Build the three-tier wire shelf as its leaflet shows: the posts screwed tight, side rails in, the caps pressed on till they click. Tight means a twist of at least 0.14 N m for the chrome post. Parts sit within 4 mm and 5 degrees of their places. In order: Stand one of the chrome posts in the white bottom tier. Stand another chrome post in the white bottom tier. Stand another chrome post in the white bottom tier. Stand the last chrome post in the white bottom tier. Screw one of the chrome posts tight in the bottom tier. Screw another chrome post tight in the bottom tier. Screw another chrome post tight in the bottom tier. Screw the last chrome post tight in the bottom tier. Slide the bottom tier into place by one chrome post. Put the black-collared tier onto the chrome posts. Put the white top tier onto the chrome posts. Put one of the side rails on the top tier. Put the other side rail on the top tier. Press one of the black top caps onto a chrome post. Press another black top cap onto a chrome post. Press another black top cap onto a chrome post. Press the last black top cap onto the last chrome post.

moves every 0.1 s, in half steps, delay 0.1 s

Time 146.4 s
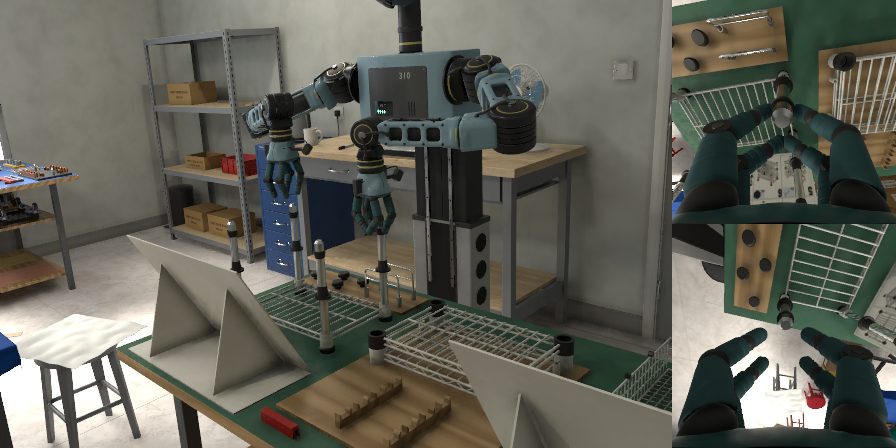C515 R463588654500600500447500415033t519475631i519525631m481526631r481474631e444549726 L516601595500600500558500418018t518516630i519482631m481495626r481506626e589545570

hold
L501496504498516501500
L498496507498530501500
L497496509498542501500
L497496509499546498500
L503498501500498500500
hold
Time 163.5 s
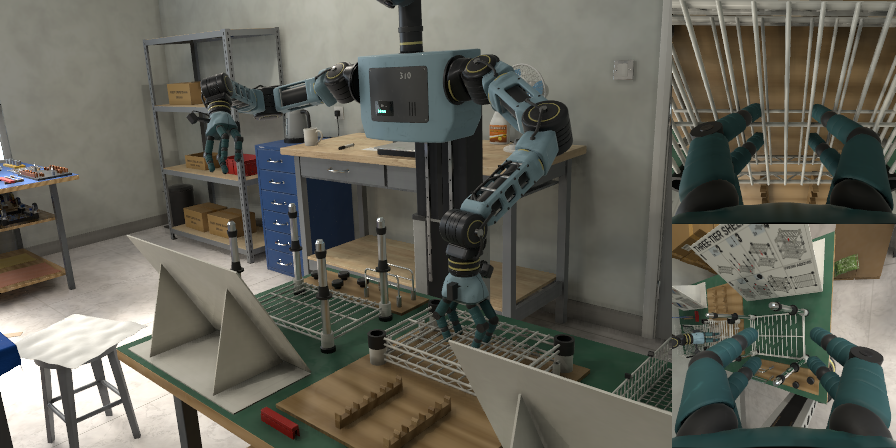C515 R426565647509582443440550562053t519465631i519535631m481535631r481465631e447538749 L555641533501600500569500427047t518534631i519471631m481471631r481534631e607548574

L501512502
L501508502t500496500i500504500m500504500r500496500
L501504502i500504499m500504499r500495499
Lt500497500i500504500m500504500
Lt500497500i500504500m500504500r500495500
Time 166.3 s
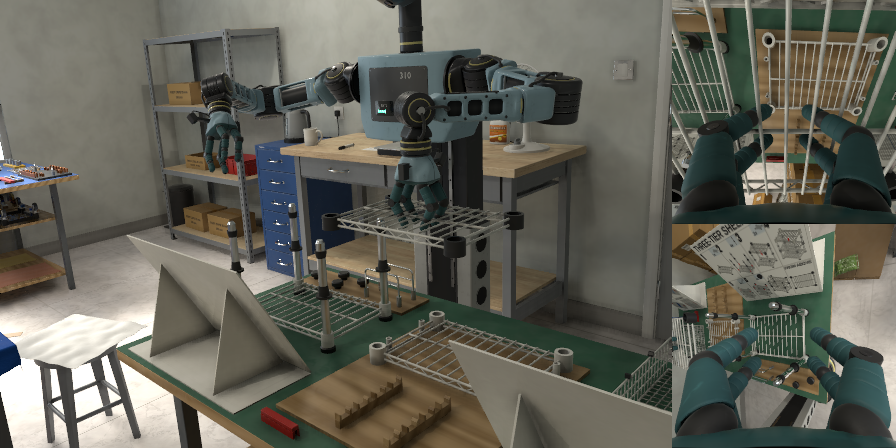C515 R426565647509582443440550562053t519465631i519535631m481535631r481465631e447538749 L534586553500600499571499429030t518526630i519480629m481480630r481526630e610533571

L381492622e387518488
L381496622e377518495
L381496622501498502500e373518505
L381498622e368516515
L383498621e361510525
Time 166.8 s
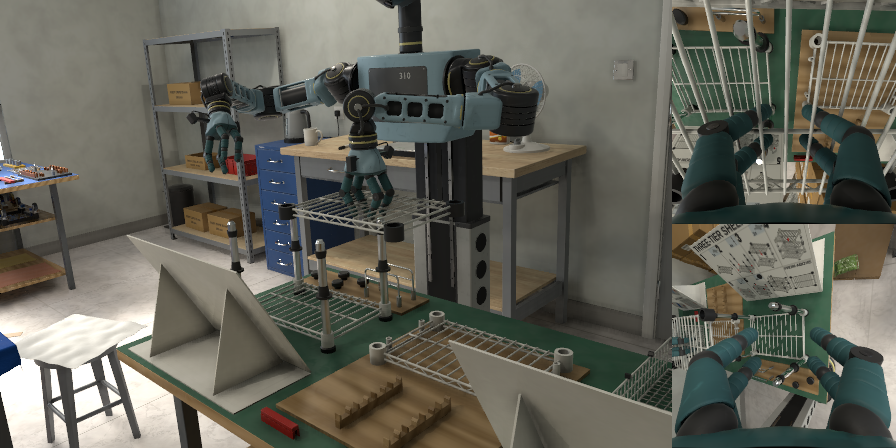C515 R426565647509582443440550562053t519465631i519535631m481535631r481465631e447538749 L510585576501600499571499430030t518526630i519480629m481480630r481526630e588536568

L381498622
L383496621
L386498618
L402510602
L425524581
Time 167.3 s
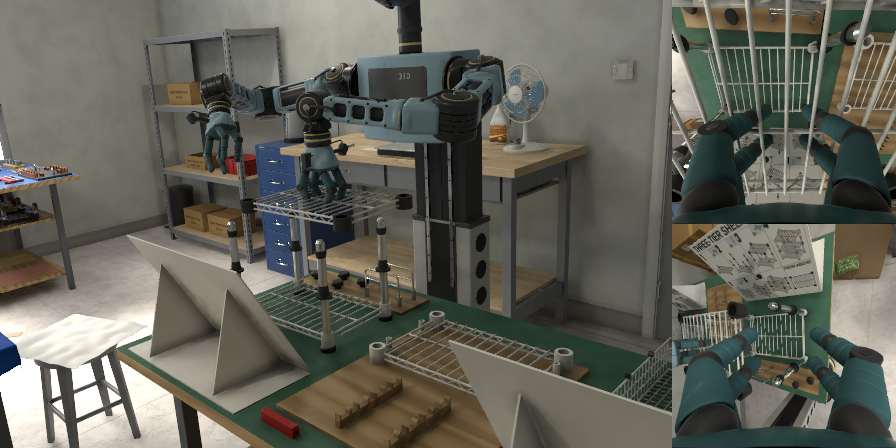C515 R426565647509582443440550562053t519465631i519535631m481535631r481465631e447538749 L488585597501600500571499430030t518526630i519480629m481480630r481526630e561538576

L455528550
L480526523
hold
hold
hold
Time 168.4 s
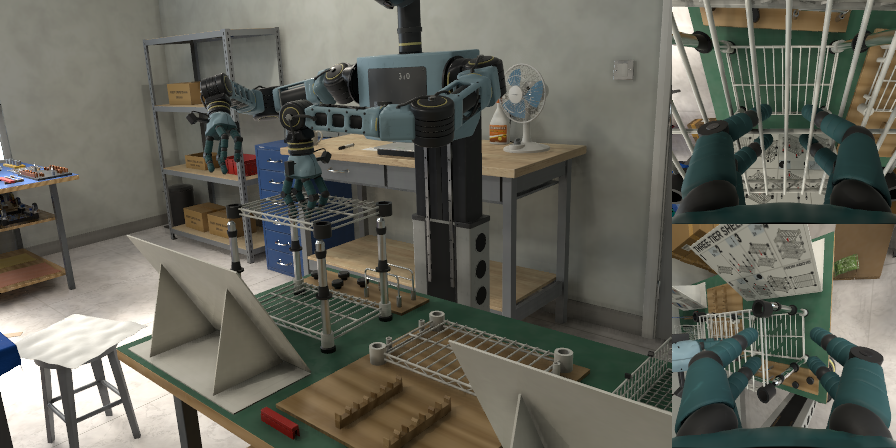C515 R426565648509582443440550562053t519465631i519535631m481535631r481465631e447538749 L478590608500600500571500430030t518526630i519480629m481480630r481526630e550541583

hold
hold
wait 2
L502496499500498500500
L497496499
L493498498499498498500
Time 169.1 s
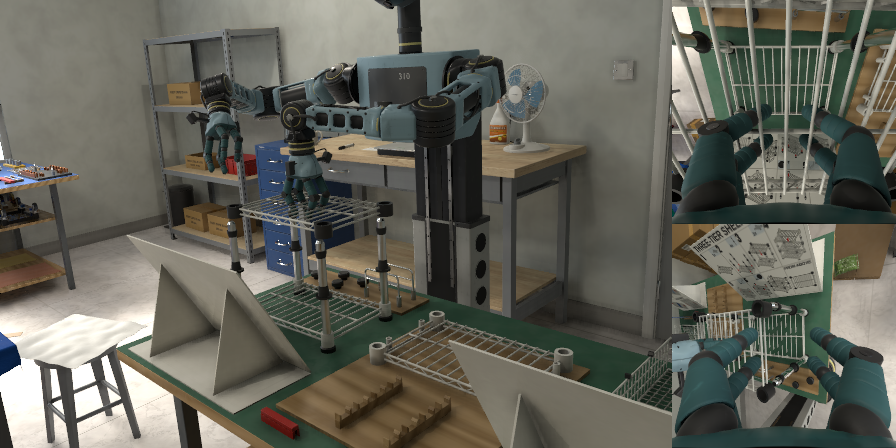C515 R426565648509582443440550562053t519465631i519535631m481535631r481465631e447538749 L478591607500600500572500430030t518526630i519480629m481480630r481526630e551541582

L491498499
L489500499497498499500
L493502498
L497504499
L502508499
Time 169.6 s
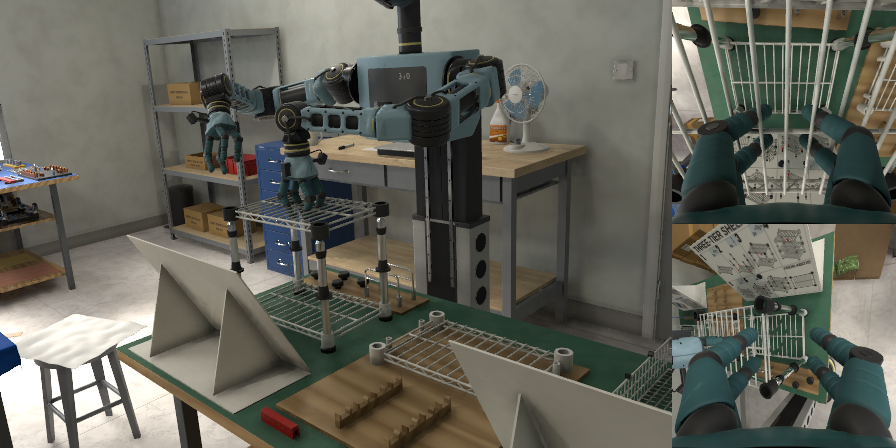C515 R426565648509582443440550562053t519465631i519535631m481535631r481465631e447538749 L476591607501600499572498431030t518526630i519480629m481480630r481526630e549541584

L503510501
L503510501
L503510501
L504510501
L504510501
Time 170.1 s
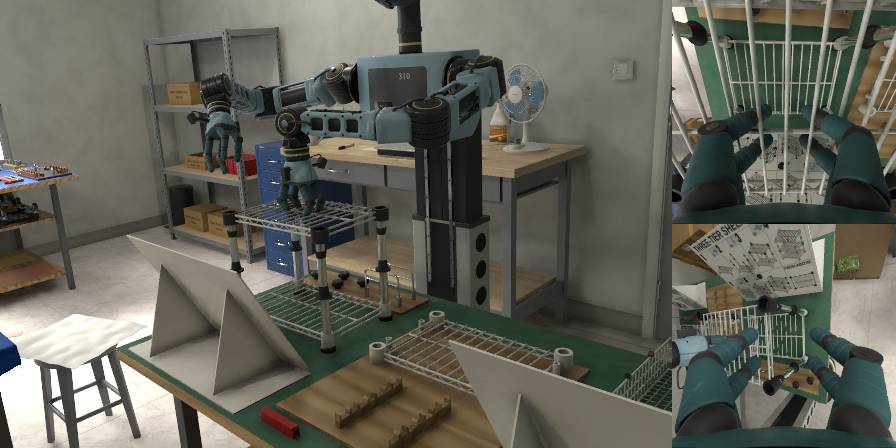C515 R426565647509582443440550562053t519465631i519535631m481535631r481465631e447538749 L476594607501600499572498431030t518526630i519480629m481480630r481526630e548542585

L504510499
L504510499
L504510499
L504510501
L504510501
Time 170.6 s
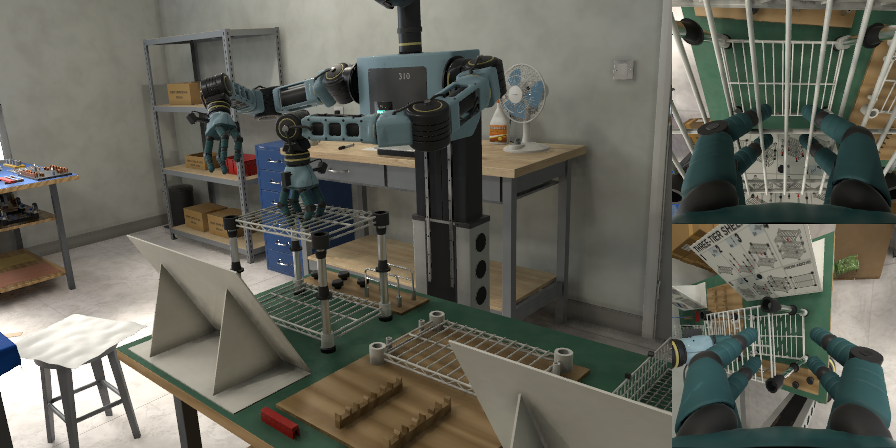C515 R426565647509582443440550562053t519465631i519535631m481535631r481465631e447538749 L476596607501600499572498431030t518526630i519480629m481480630r481526630e549543585

L504510501
L504510501
L504510501
hold
hold
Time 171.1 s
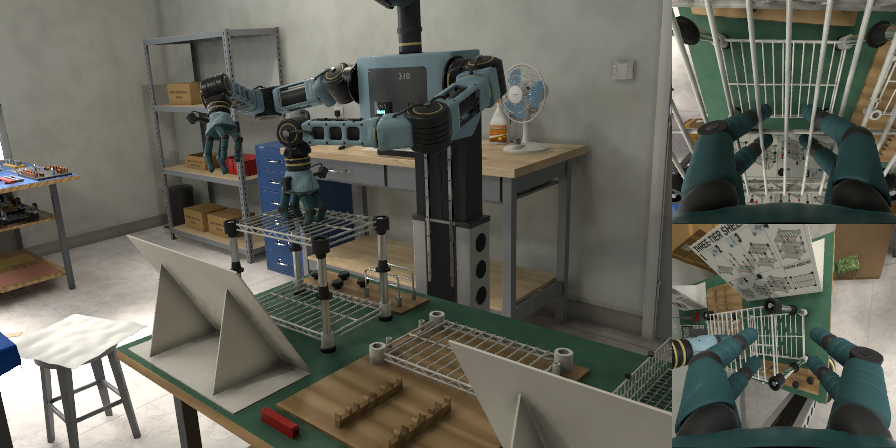C515 R426565648509582443440550562053t519465631i519535631m481535631r481465631e447538749 L476600607501600499572498431030t518526630i519480630m481480630r481525630e549544585

hold
hold
L504506499
L504518499
L504542501e498512507
L504562501e499520511
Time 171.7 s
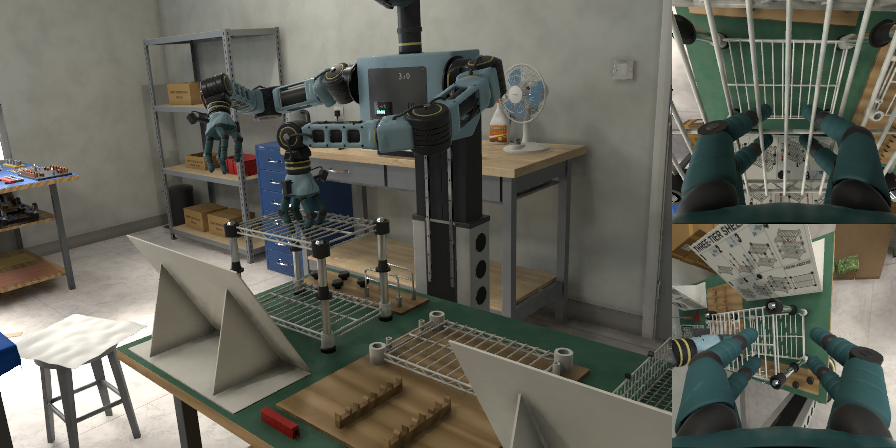C515 R426565648509582443440550562053t519465631i519535631m481535631r481465631e447538749 L476602607501600499572498431030t518526630i519480630m481480630r481525630e549545585

L504578501e499528515
L504584499e497532518
L504580501e498532520
L504568501e497528518
L504548501e498520513
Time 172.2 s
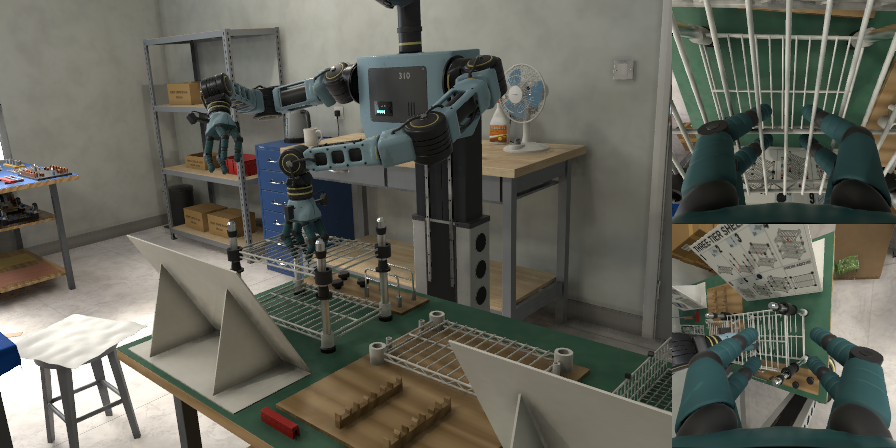C515 R426565647509582443440550562053t519465631i519535631m481535631r481465631e447538749 L476616607502600499572498431030t518526630i519480630m481480630r481525630e549550588

L504528501e499512509
L503510501e497504505
hold
hold
hold
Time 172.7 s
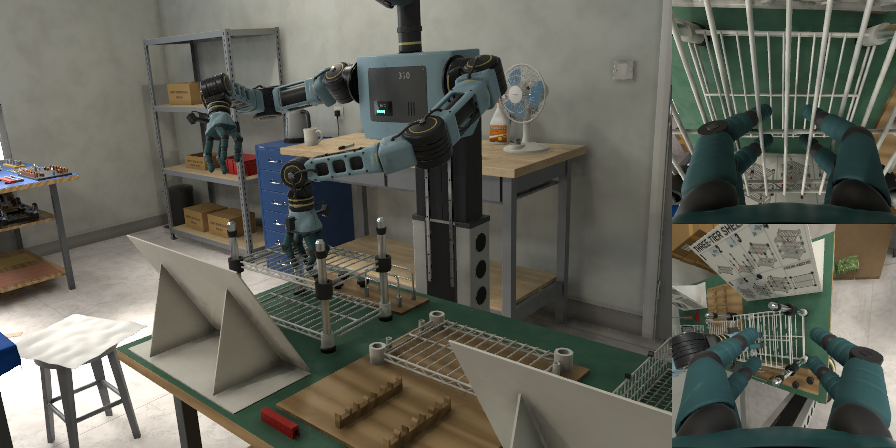C515 R426565648509582443440550562053t519465631i519535631m481535631r481465631e447538749 L476623607501600499572498431030t518526630i519480630m481480630r481525630e549553590

Lt500492498i500514495m500514495r500487497
L504494501t500497500i500505499m500505499r500496500
L504490501t500501500i500499500m500499500r500501500
L504486499t500503500i500497500m500497500r500503500
L504482499t500504500i500496500m500496500r500504500
L503478501t500508500i500488500m500488500r500508500
L503476501t500509500i500487500m500487500r500509500
L503474501t500508501i500487500m500487500r500508500
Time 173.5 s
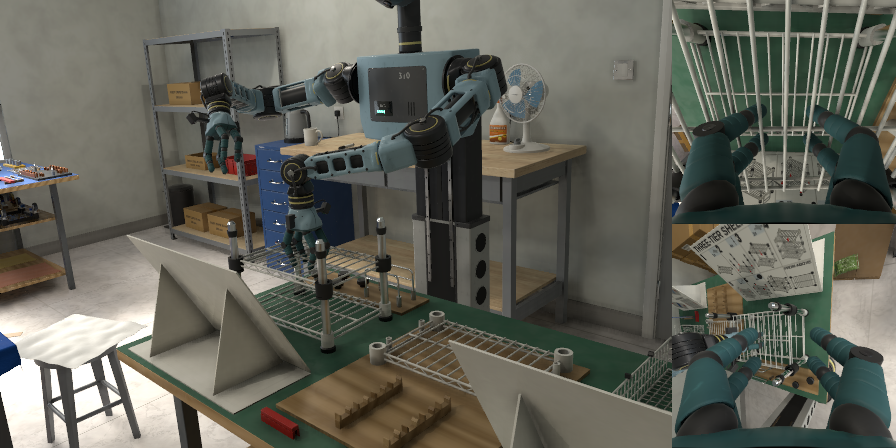C515 R426565647509582443440550562053t519465631i519535631m481535631r481465631e447538749 L476621607501600499572498431043t518532630i519473630m481473630r481531631e549552589

L504476499t500503501i500494501m500494501
L504476499t500498501i500499501m500500501r500499501
L504472499i500501501
L503466501i500502500r500497500
L503456501i500502500r500498500
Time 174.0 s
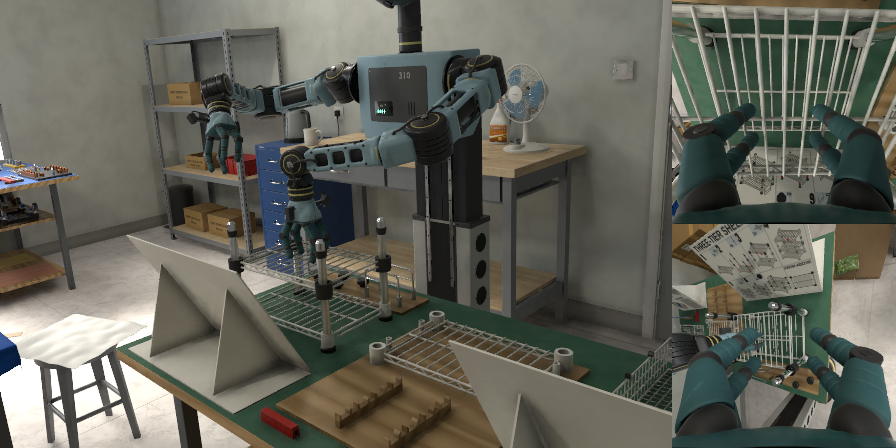C515 R426565648509582443440550562053t519465631i519535631m481535631r481465631e447538749 L476616607501600499572498431057t518537631i519463631m481463631r481537631e549550588

L506446498
L515422489
L533408473
L565430441e562470445
L598472412502502499500e596480434
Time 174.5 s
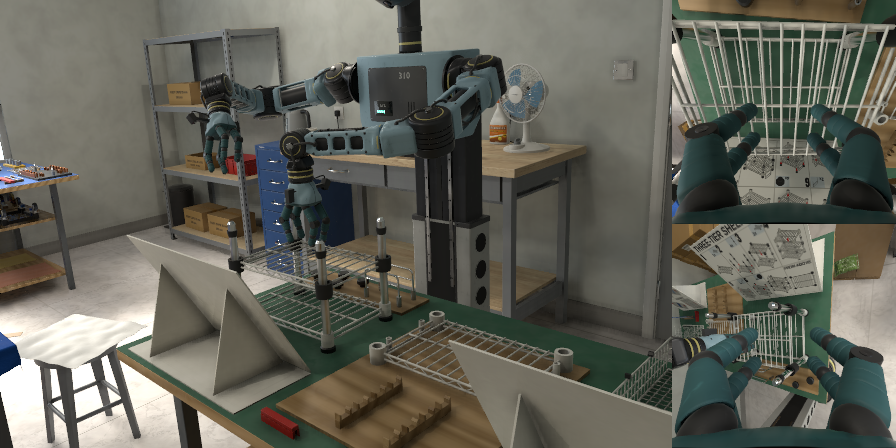C515 R426565648509582443440550562053t519465631i519535631m481535631r481465631e447538749 L477606606501600499572498431055t518536631i519465631m481465631r481535631e551546584

L620512388e624496435
L631536378502502499500e635502444
L635546377
L635550377499502498500
L634550380
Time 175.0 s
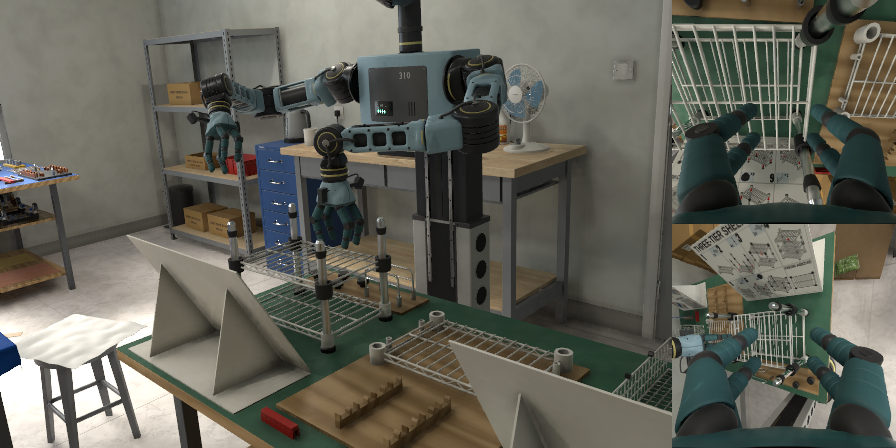C515 R426565647509582443440550562053t519465631i519535631m481535631r481465631e447538749 L499604585500600499572499430055t518536631i519465631m481465631r481535631e574544572

L634550380499502498500
L634550380500502500500
L635550377500504500500
L635550377
L633550378e574482510
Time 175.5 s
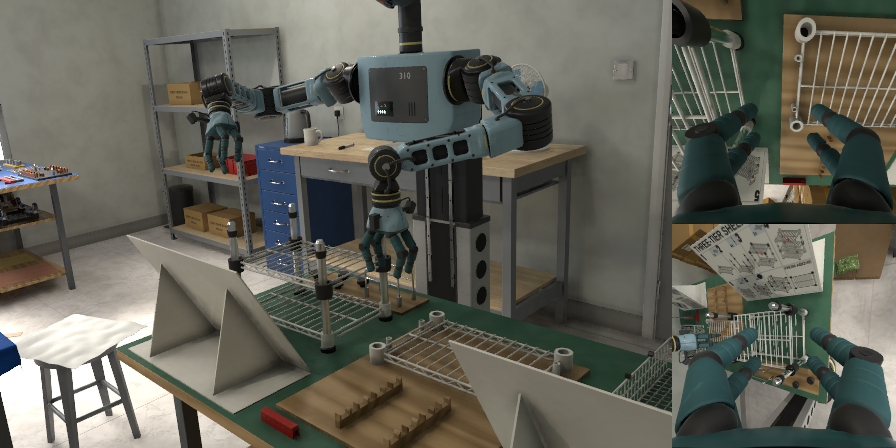C515 R426565647509582443440550562053t519465631i519535631m481535631r481465631e447538749 L522613564500600500571500429055t518536631i519465631m481465631r481535631e599543570

L632550380
L627552384499502498500
L608566403
L582576428
L549574457
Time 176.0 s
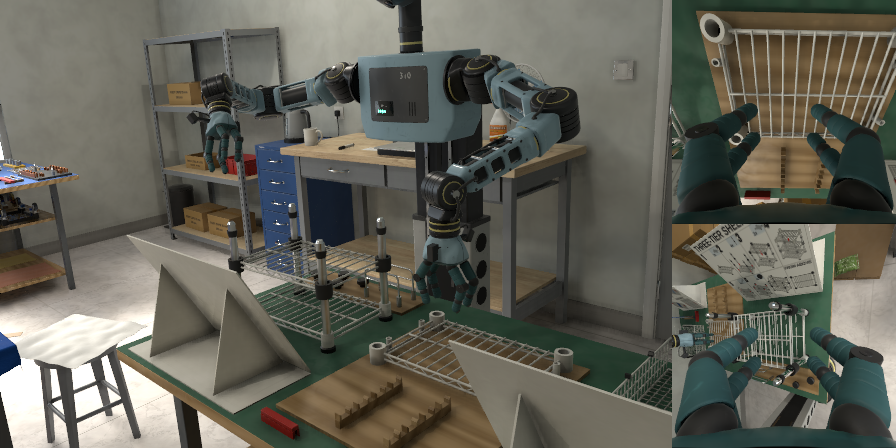C515 R426565647509582443440550562053t519465631i519535631m481535631r481465631e447538749 L549625538500600500569500428055t518536631i519465631m481465631r481535631e611541573

L525558479498500501500
L509536495
hold
hold
hold
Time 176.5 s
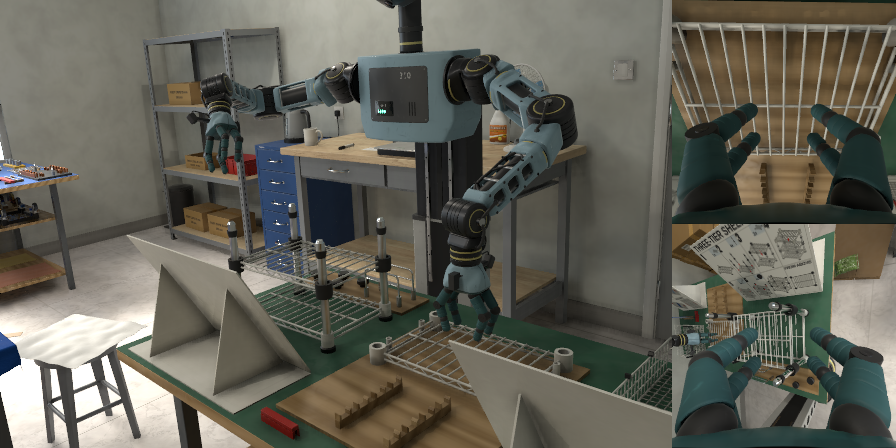C515 R426565647509582443440550562053t519465631i519535631m481535631r481465631e447538749 L556636532500600500569500428055t518536631i519465631m481465631r481535631e610545573

hold
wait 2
L499498503
L497498505
hold
hold
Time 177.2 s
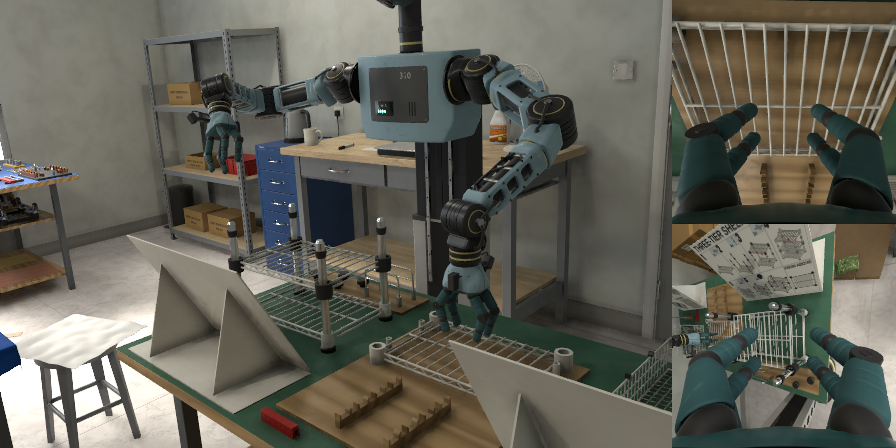C515 R426565647509582443440550562053t519465631i519535631m481535631r481465631e447538749 L555636533500600500569500428055t518536631i519465631m481465631r481535631e610545573

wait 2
L501506502
L501514502
L501532502
L501546502
L501554502
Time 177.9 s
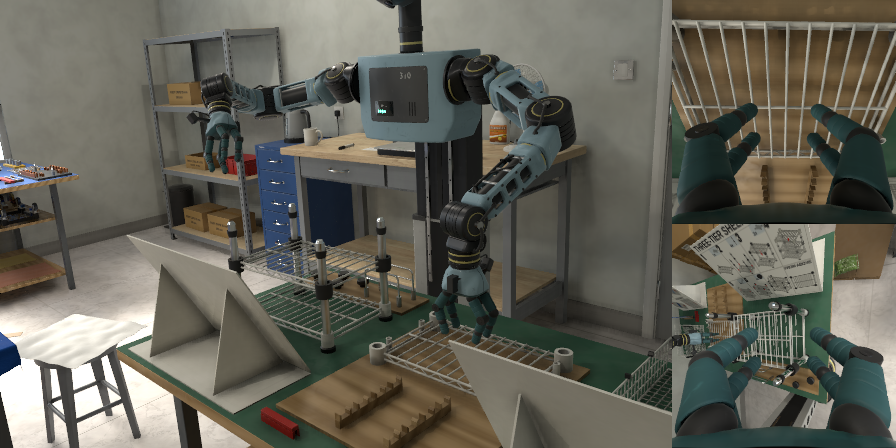C515 R426565647509582443440550562053t519465631i519535631m481535631r481465631e447538749 L555638533500600500569500428055t518536631i519465631m481465631r481535631e609546573

L501554502
L503542501
L503530501498502501500
L503516501
hold
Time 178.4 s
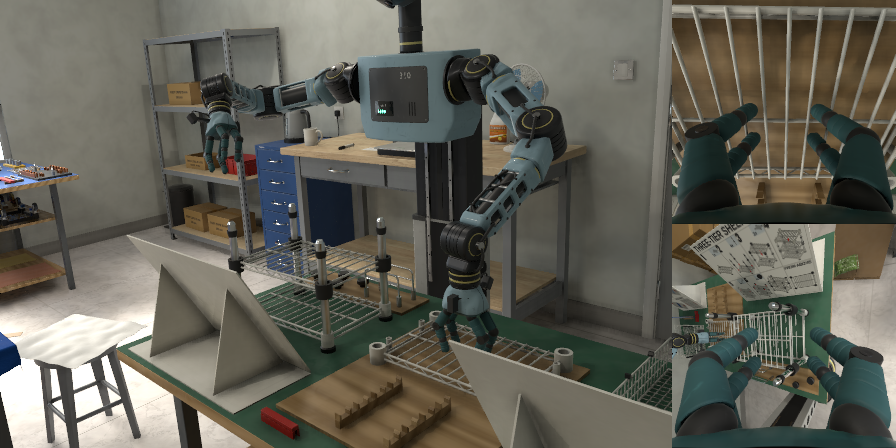C515 R426565647509582443440550562053t519465631i519535631m481535631r481465631e447538749 L555647533500600500569500428055t518536631i519465631m481465631r481535631e604551574

Lt500499500
Lr500499500
hold
Li500499500
Li500505500m500505500
L501500502r500499500
L501502502m500505500r500500499
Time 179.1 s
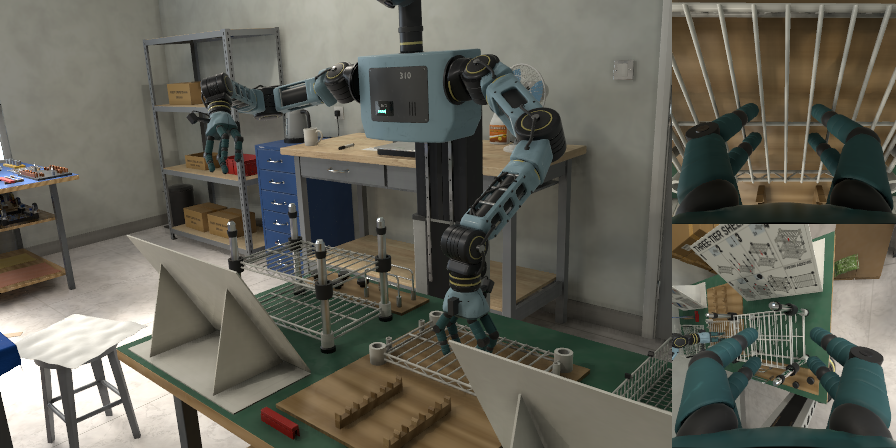C515 R426565647509582443440550562053t519465631i519535631m481535631r481465631e447538749 L555649533500600500569500427053t518536631i519467631m481467631r481536631e604552574

L501506502i500505500m500505500r500499500
L501508502i500505500m500505500r500499500
L501510502i500505500m500505500
L501512502i500501500m500502500
L501512502t500496500i500504499m500505499r500495500
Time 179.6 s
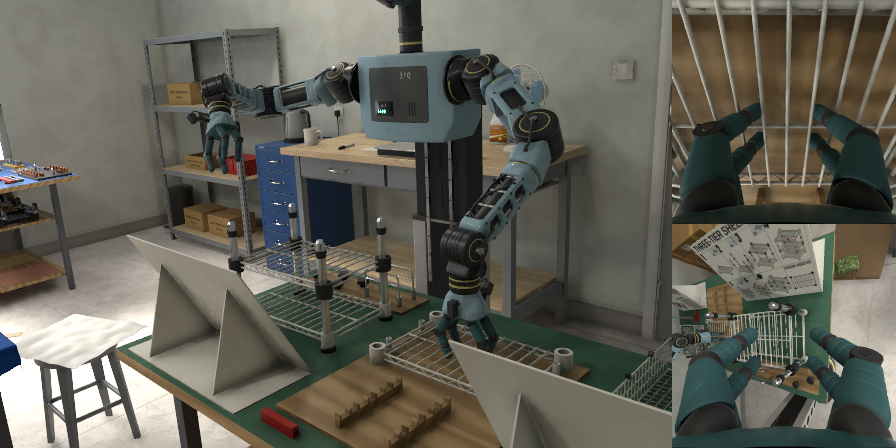C515 R426565647509582443440550562053t519465631i519535631m481535631r481465631e447538749 L555651533500600500569500427047t518535631i519473631m481473631r481536631e603552575

L503510501
Lt500496500i500505499m500505499r500494500
Lt500496499i500505499m500504499r500494499
Lt500496499m500505499
Li500504499r500495499
L501498502
Lt500497500i500506499m500506499r500494499
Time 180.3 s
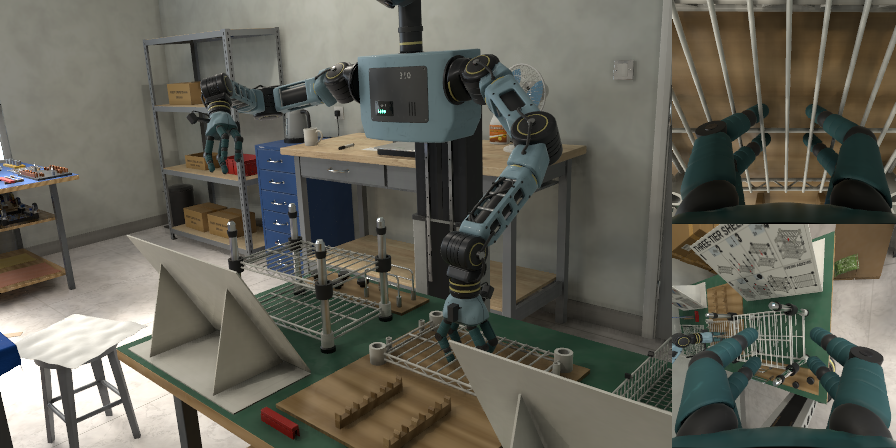C515 R426565647509582443440550562053t519465631i519535631m481535631r481465631e447538749 L555652533500600500569500427036t518530631i519477630m481478630r481530631e602553575

L501494502t500492498i500513496m500513496r500487497
L501492502t500486497i500521493m500521493r500478494
L501486502t500486497i500521493m500521492r500477494
L501480502t500487497r500479494
L501472502
L501462502
L499440503e520466490
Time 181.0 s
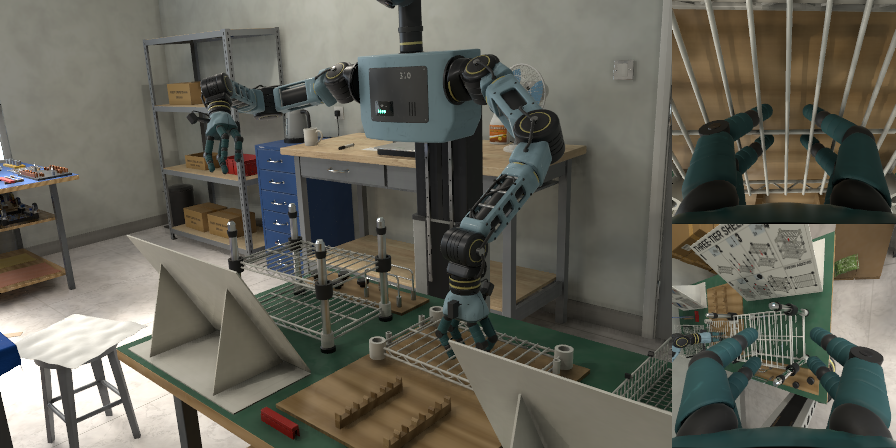C515 R426565647509582443440550562053t519465631i519535631m481535631r481465631e447538749 L555650533500600499569500427030t518527630i519480630m481481630r481527630e604552575

L499414504
L493386511
L486360517500498500500
L478340524
L473328527502498499500
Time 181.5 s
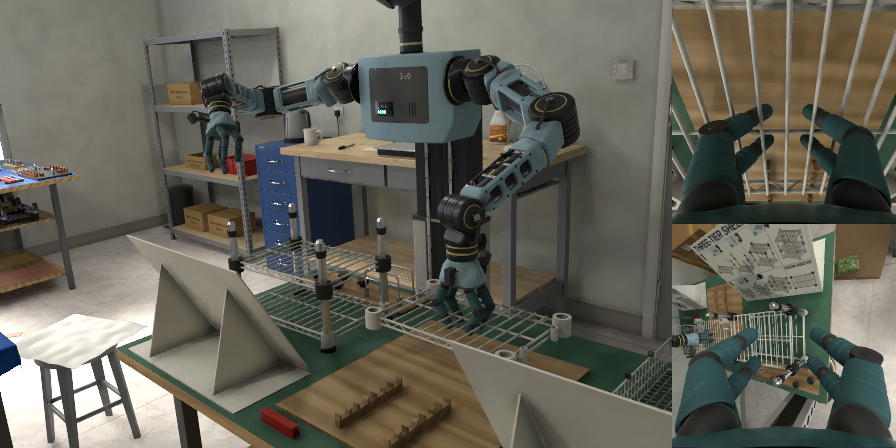C515 R427565647509582443440550562053t519465631i519535631m481535631r481465631e447538749 L554631534500600499569499428030t518527630i519481630m481481630r481527630e611544573

L470324532502498499500
L467326536
L454334546502498499500
L440348561e479468488
L417376583502498499500
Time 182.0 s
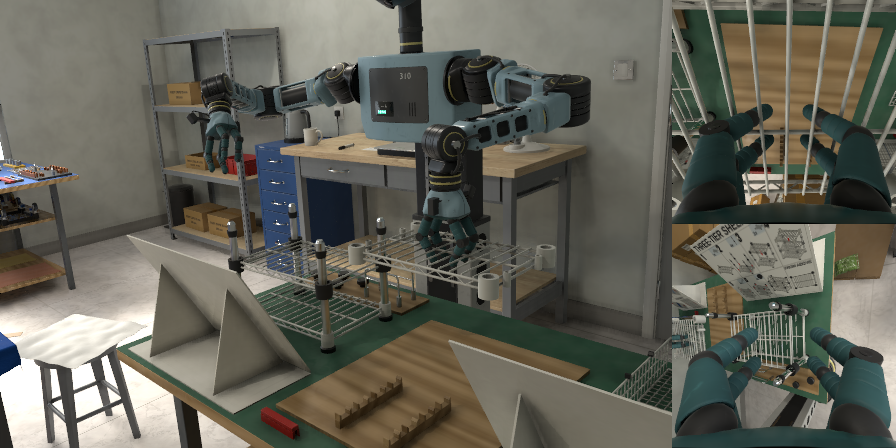C515 R427565647509582443440550562053t519465631i519535631m481535631r481465631e447538749 L547598540500600499570500429030t518527630i519481630m481481629r481527630e617534573

L397408600
L383444615
L375470622
L374488624500498500500
L372494627
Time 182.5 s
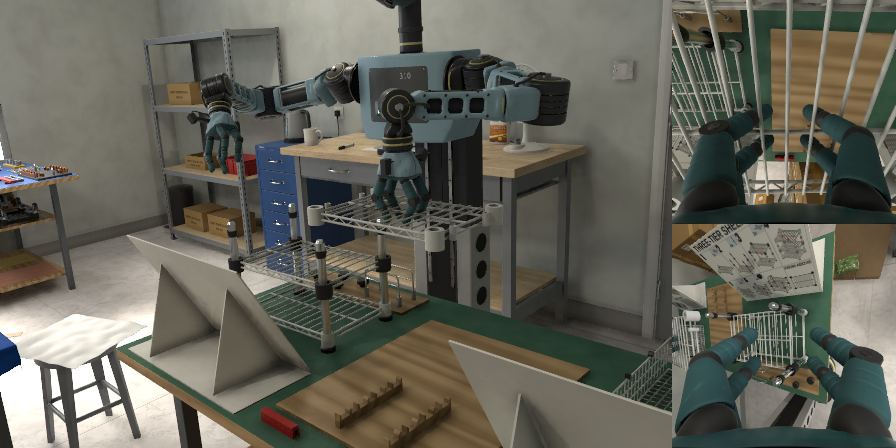C515 R426565647509582443440550562053t519465631i519535631m481535631r481465631e447538749 L526584560500600499571499429030t518527630i519481630m481481629r481527630e604533569

L374496626e362512502
L372496627e359512513
L374496626e355506525
L374496624501498502500e353506538
L374496624e353504553
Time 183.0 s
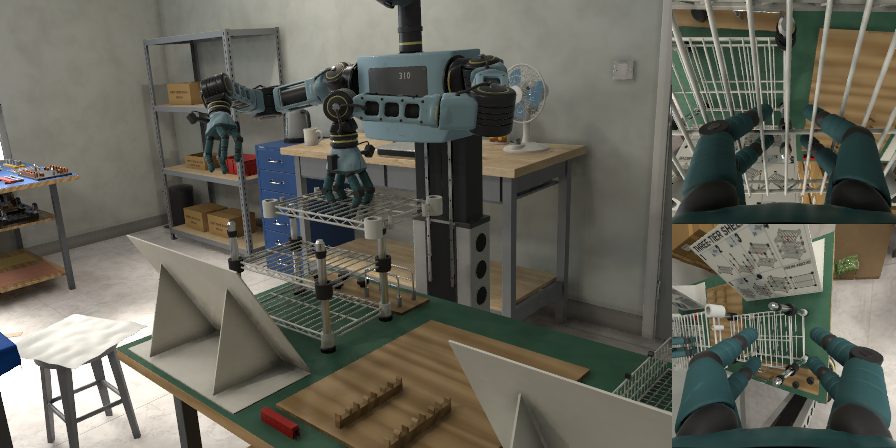C515 R426565647509582443440550563053t519465631i519535631m481535631r481465631e447538749 L500585584501600499571499430030t518527630i519481630m481481629r481527630e578536570

L377498623e361500563
L392510610
L413522589
L447528557501500502500
L474526529
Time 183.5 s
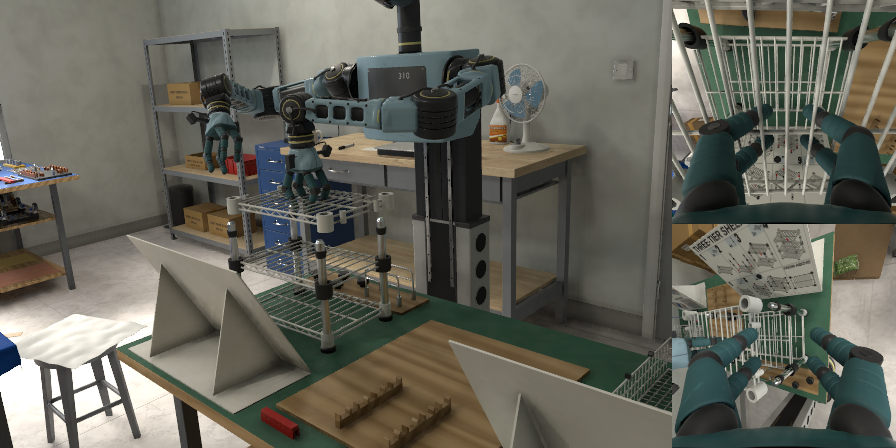C515 R426565648509582443440550562053t519465631i519535631m481535631r481465631e447538749 L479586604501600499572498431030t518527630i519481630m481481629r481527630e552537581

hold
L503508501
hold
L504498499
hold
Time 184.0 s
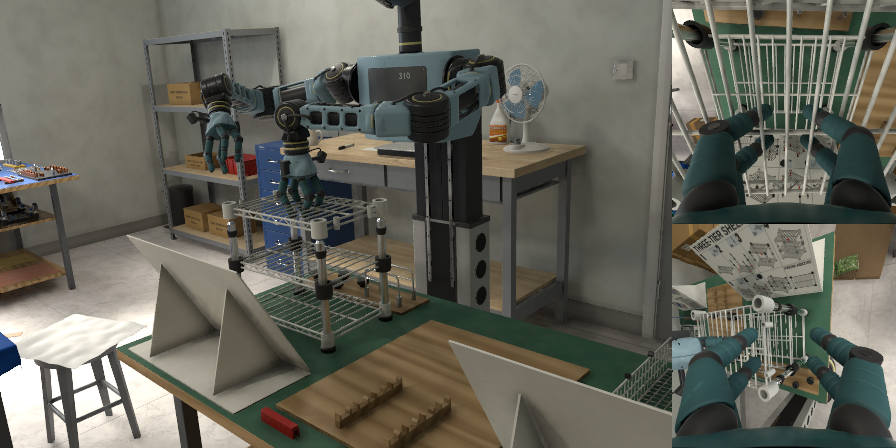C515 R426565647509582443440550562053t519465631i519535631m481535631r481465631e447538749 L476590608501600500572499431030t518527630i519481630m481481629r481527630e548538584

hold
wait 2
L506494498
L508494498
hold
hold
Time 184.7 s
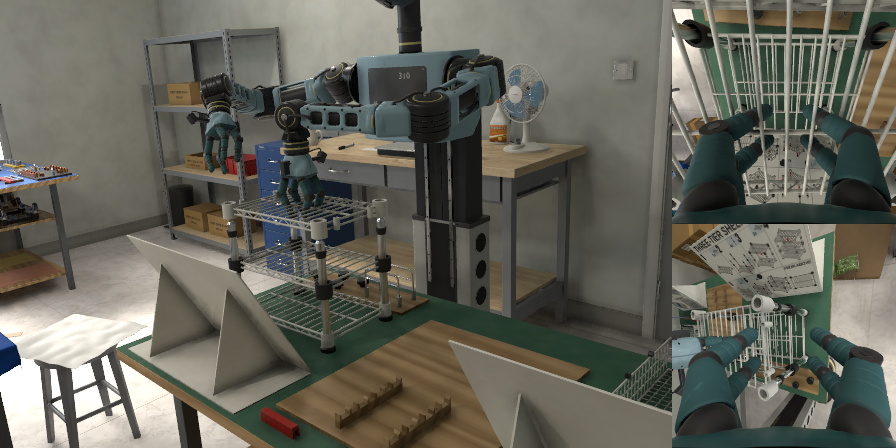C515 R426565647509582443440550562053t519465631i519535631m481535631r481465631e447538749 L476590608501600500572499431030t518527630i519481630m481481629r481527630e548539584

L504496501
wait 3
L502498499499500498500
L502500499
L502504499
L504508499
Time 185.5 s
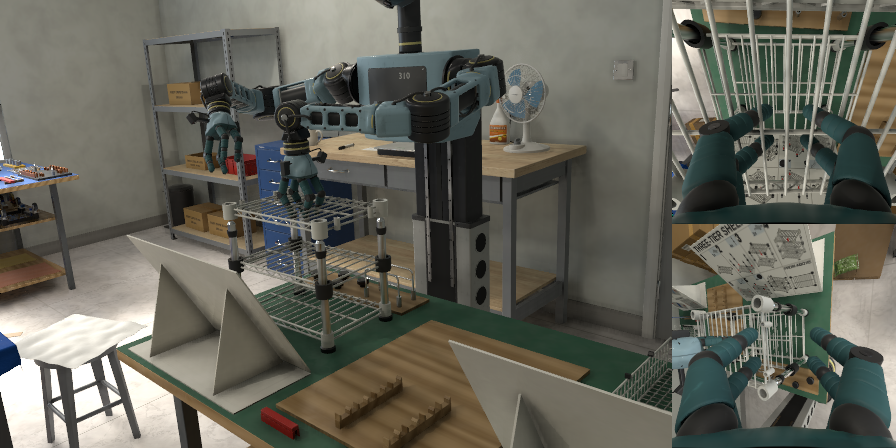C515 R426565647509582443440550562053t519465631i519535631m481535631r481465631e447538749 L476590607501600499572499431030t518527630i519481630m481481629r481527630e548539584

L504510501
L504510501
L504510501
L504510501
L504510501
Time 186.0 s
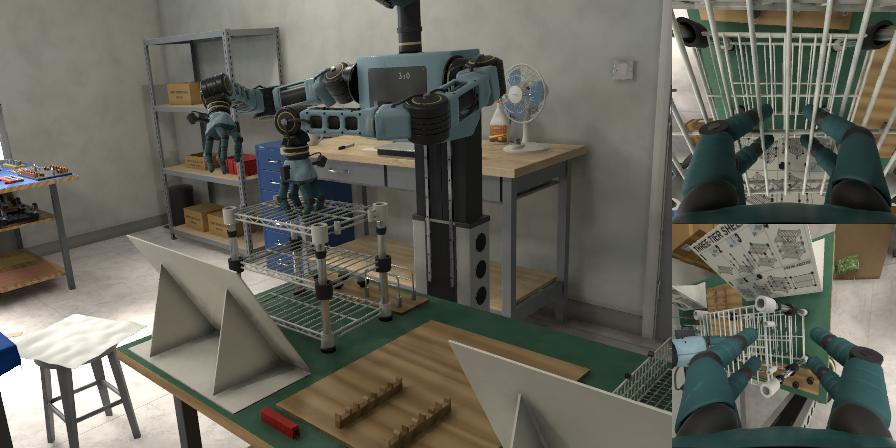C515 R426565647509582443440550562053t519465631i519535631m481535631r481465631e447538749 L476593607502600499572498431030t518527630i519481630m481481629r481527630e548540584

L503510501
L503510501
L504510501
L504510501
L504508499
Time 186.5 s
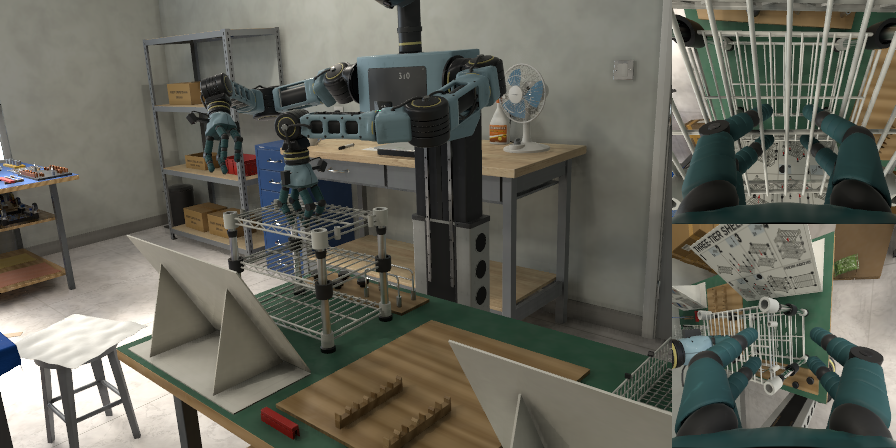C515 R426565647509582443440550562053t519465631i519535631m481535631r481465631e447538749 L476596607502600499572498431030t518527630i519481630m481481629r481527630e548541585

hold
L504500501i500519493
hold
hold
hold
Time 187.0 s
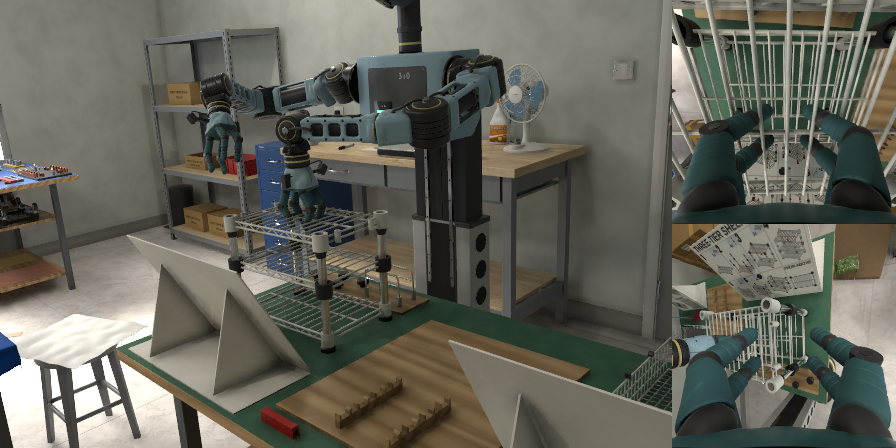C515 R426565647509582443440550562053t519465631i519535631m481535631r481465631e447538749 L476598607502600499572498431030t518527630i519481630m481481629r481527630e548542585

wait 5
L503498501t500493499i500512496m500511497r500488498
L503494501t500499500i500502500m500502500r500498500
L503490501t500502500i500498500m500498500r500502500
L504486501t500503500i500496500m500496500r500503500
L504482501t500507500i500489500m500489500r500507500
L504478501t500508500i500487500m500486500r500508500
L504478501t500508500i500486500m500486500r500508500
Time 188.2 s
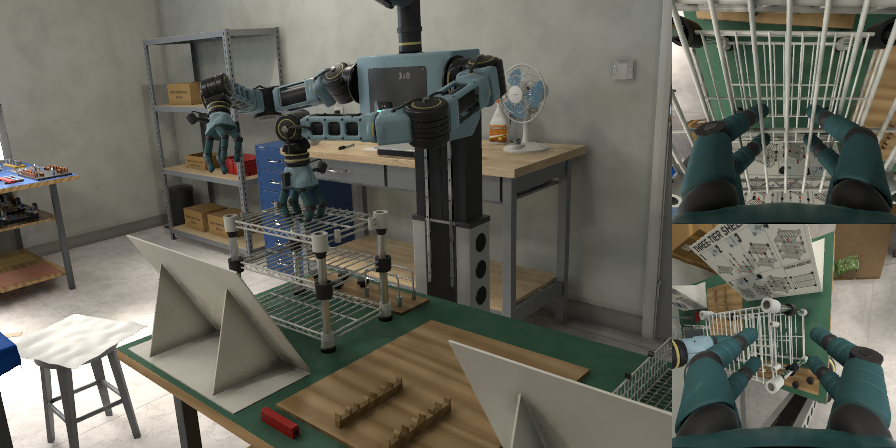C515 R426565647509582443440550562053t519465631i519535631m481535631r481465631e447538749 L476596607502600499572498431041t518532630i519475630m481475630r481532630e548541585

L504478501t500503500i500493500m500493500r500504500
L502478499t500498501i500497501m500497501r500499501
L500474500
L503470501i500501501m500500501
L504464501i500501500m500501500
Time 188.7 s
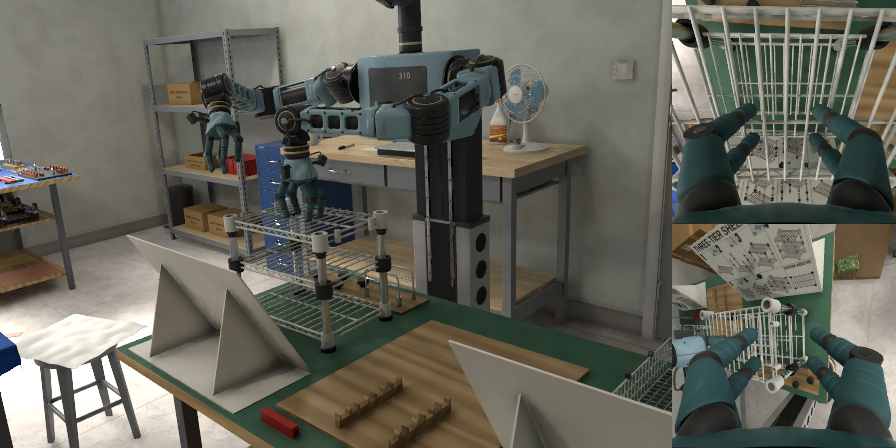C515 R426565648509582443440550562053t519465631i519535631m481535631r481465631e447538749 L476592607501600499572499431057t518537631i519464631m481464631r481537631e548540584

L504456501r500499500
L503446495499504503500
L499430471494528513500e515460481
L496418440486558523500
L497416411475592535500
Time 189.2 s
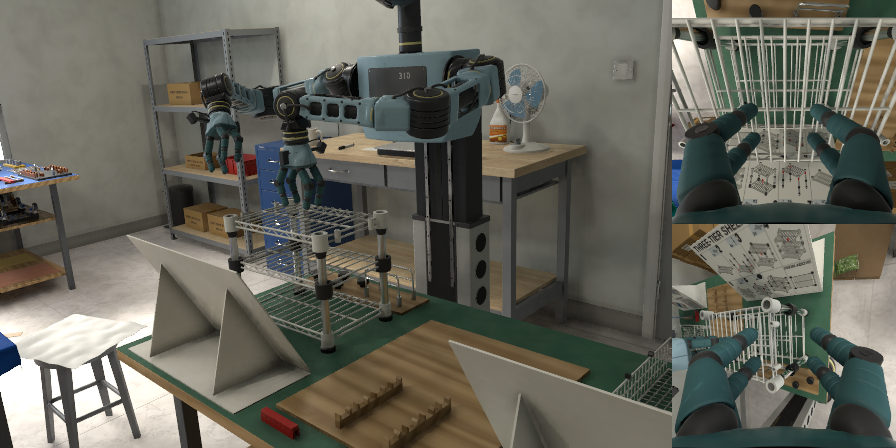C515 R426565648509582443440550562053t519465631i519535631m481535631r481465631e447538749 L475583607500600498570499428054t518535631i519465631m481465631r481535631e548536583

L501420391465616543500
L510422386451630543500
L515422390439634540500
L524420404429630535500
L528422422426620530500
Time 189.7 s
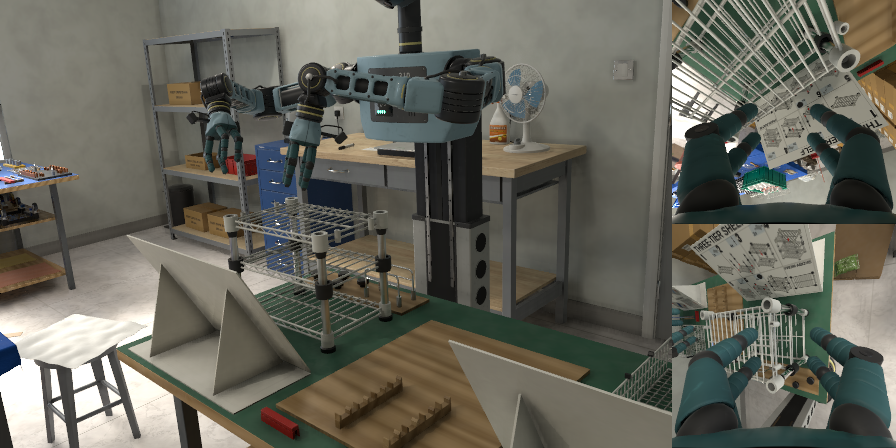C515 R426565647509582443440550562053t519465631i519535631m481535631r481465631e447538749 L475567587467594487504487401054t518535631i519465631m481465631r481535631e565529572

L526436443436594523500e593478477
L522452464452566515500e567484487
L515474481471538509500
L508488491
L503496497494506502500
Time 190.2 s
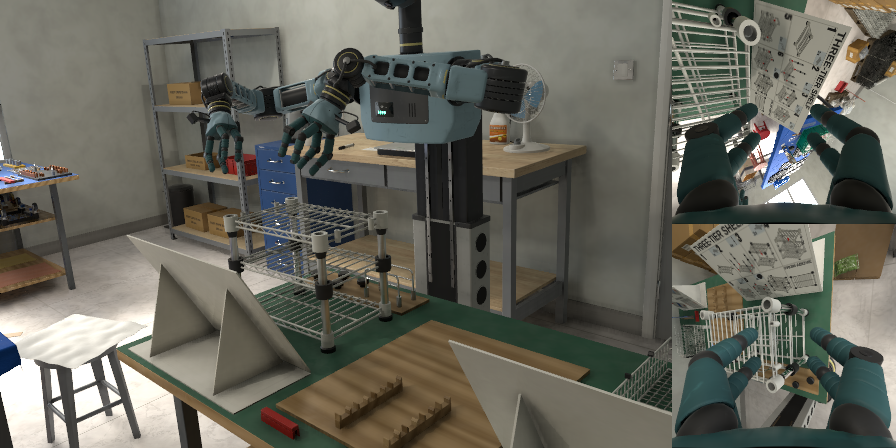C515 R426565647509582443440550562053t519465631i519535631m481535631r481465631e447539749 L478555575443580480453449428054t518535631i519465631m481465631r481535631e583525568

hold
hold
hold
B498503501
B492510503
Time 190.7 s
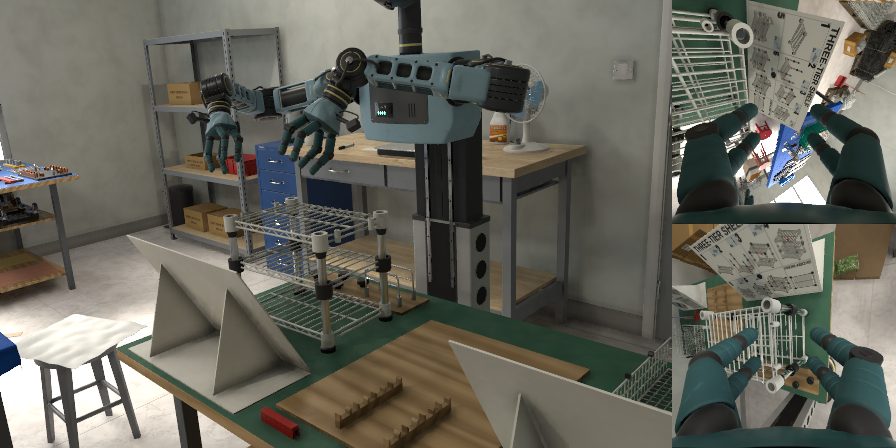C515 R426565647509582443440550562053t519465631i519535631m481535631r481465631e447539749 L478555574442579480452447431054t518535631i519465631m481465631r481535631e583525568

B484521507
B476532511
B469541514
B463547516
B460550517
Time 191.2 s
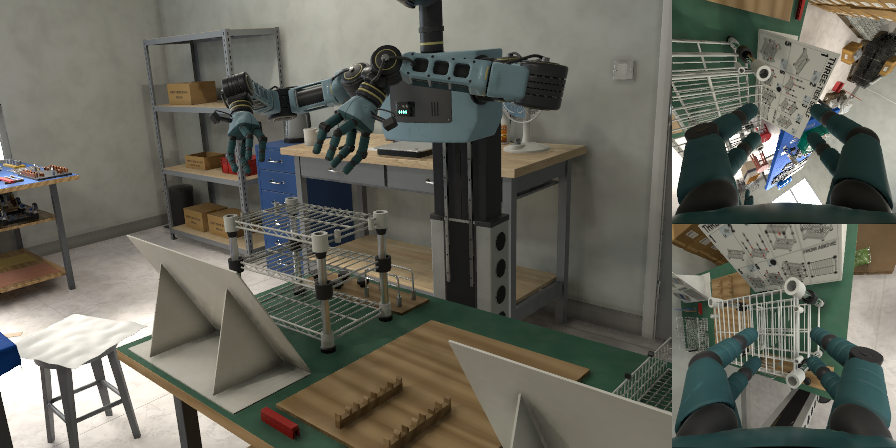C515 R446565640511582444438550560053t519465631i519535631m481535631r481465631e460538744 L500555569443579478454447429054t518535631i519465631m481465631r481535631e603525566

B460551517
B462548516
B466543515
B472536513
B480527509
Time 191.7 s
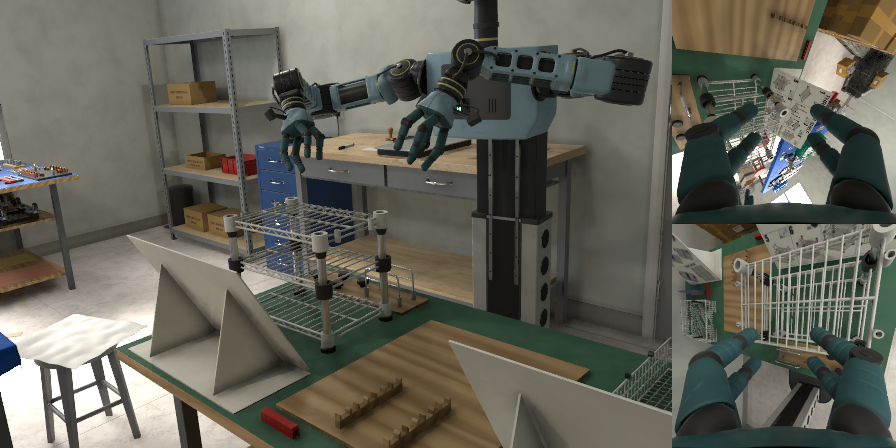C515 R478565631513582444434549557053t519465631i519535631m481535631r481465631e489539734 L536555563444579475458447427054t518535631i519465631m481465631r481535631e641525566

B489516505
hold
hold
hold
hold
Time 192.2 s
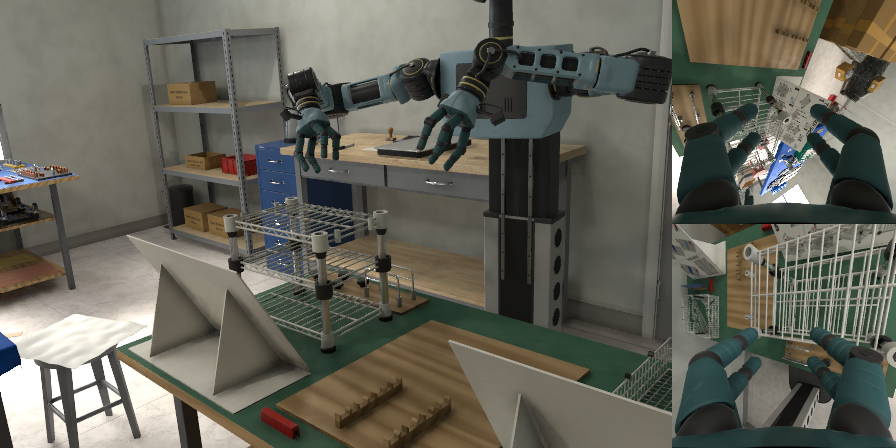C515 R488565628514582445433550556053t519465631i519535631m481535631r481465631e497539731 L547555561445579474459447426054t518535631i519465631m481465631r481535631e652525565

hold
hold
hold
hold
hold
